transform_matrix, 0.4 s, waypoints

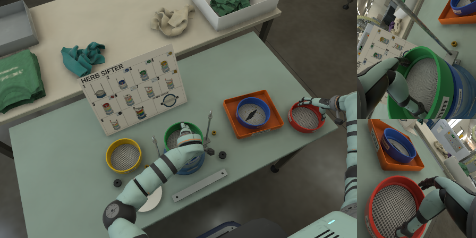R 446 -587 69, 0 1 -100, 94 35 1, 81, tips 13 -18 99, 18 97 100, 3 97 101. L 531 -3 147, -2 14 -99, -94 34 6, 81, tips 1 18 96, 16 -110 90, 4 -110 92. Base. Camera 194 154 1062, 43 -18 -89, -43 -90 -3
right matrix: -0.348 0.938 0.004 0.446 0.938 0.348 0.006 -0.587 0.004 0.006 -1.000 0.069; gripper: 0.081; thumb: 0.013 -0.018 0.099; index: 0.018 0.097 0.100; middle: 0.003 0.097 0.101
left matrix: -0.348 -0.937 -0.015 0.531 -0.929 0.342 0.138 -0.003 -0.125 0.062 -0.990 0.147; gripper: 0.081; thumb: 0.001 0.018 0.096; index: 0.016 -0.110 0.090; middle: 0.004 -0.110 0.092
base: 0.000 0.000 0.000

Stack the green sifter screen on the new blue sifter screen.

right matrix: -0.348 0.937 0.004 0.446 0.937 0.348 0.004 -0.587 0.002 0.006 -1.000 0.069; thumb: 0.013 -0.018 0.100; index: 0.018 0.096 0.100
left matrix: -0.336 -0.940 0.055 0.530 -0.934 0.340 0.109 -0.003 -0.122 -0.015 -0.992 0.140; thumb: 0.014 0.051 0.061; index: 0.020 -0.116 0.084; middle: 0.003 -0.133 0.070
